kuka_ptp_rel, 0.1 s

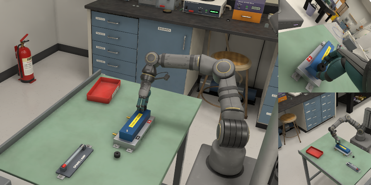R joints -107 -54 -103 84 -15 81 -90, 457 -94 83, 0 -1 -100, 2 100 -1, 30, tips 12 17 104, 17 60 105, 3 60 105. Torso joints 467. Base. Camera 43 1015 842, 32 -80 -50, -92 -40 5

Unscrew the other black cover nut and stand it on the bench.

PTP_REL {A1 5.74, A2 5.76, A3 1.69, A4 6.78, A5 2.93, A6 -9.73, A7 8.69}
GRIP(31.4)
